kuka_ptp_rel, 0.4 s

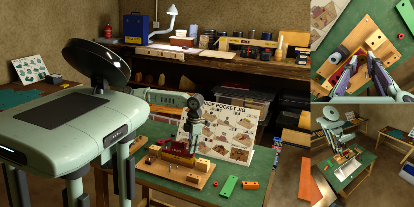R joints -32 111 76 115 65 93 -42, 583 -211 959, 0 0 -100, -69 -72 1, 25. Torso joints 618. Base. Camera -629 -658 1691, 82 45 -36, 49 -87 2

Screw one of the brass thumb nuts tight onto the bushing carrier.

PTP_REL {A1 -0.16, A2 0.00, A3 0.43, A4 0.62, A5 0.52, A6 -0.22, A7 -0.22}
GRIP(0.5)
